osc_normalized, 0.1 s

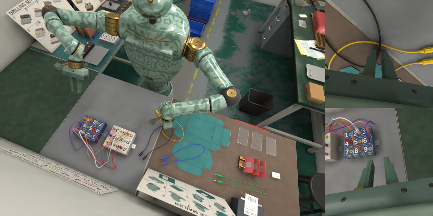R 497 -269 191, 61 5 -79, 9 -100 0, 21. L 439 222 18, 0 -1 -100, -86 -51 1, 13. Base. Camera 761 273 875, -44 -11 -89, -36 93 6

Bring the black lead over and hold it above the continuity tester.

[0.000, 0.000, 0.000, 0.000, 0.000, 0.000, 0.62, 0.001, -0.005, -0.018, 0.000, 0.000, 0.000, 0.77, 0.000, 0.000, 0.000]
